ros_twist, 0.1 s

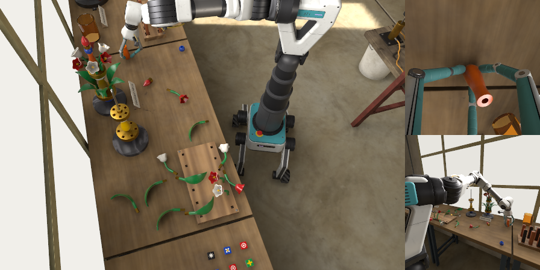R -19 -821 25, 2 -29 -96, 5 -96 29, 29, tips 0 -21 199, 17 9 199, -19 10 199. Base. Camera 1117 -301 1289, -49 -5 -87, -12 99 1

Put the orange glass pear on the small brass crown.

twist: {linear: {x: 0.000, y: 0.000, z: 0.000}, angular: {x: 0.00, y: 0.00, z: 0.00}}
gripper: {position: 0.014}
thumb: {thumb_x: 0.000, thumb_y: 0.000, thumb_z: 0.000}
index: {index_x: 0.000, index_y: 0.000, index_z: 0.000}
middle: {middle_x: 0.000, middle_y: 0.000, middle_z: 0.000}
cmd_vel: {linear: {x: 0.000, y: 0.000}, angular: {z: 0.00}}
